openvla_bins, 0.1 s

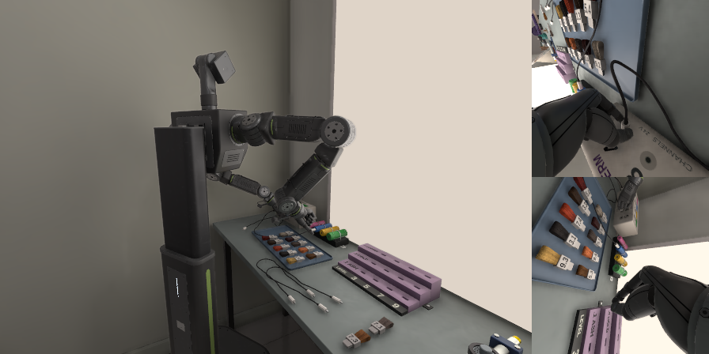R 178 212 1047, 57 82 4, 21 -20 96, 0, tips 13 33 104, 15 42 105, 6 37 58, -8 34 51, -18 34 46. L 122 229 1536, 63 48 61, -36 -51 78, 3, tips 15 -27 104, 14 -47 105, 6 -38 53, -9 -36 47, -19 -35 43. Base. Camera 574, -2 -98 -19

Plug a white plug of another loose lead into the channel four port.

128 128 128 128 128 128 0 128 128 128 128 128 128 128 128 128 128 128 128 128 128 128 130 128 129 126 130 130 1 128 128 128 128 128 128 128 128 128 128 128 128 128 128 128 128 128 128
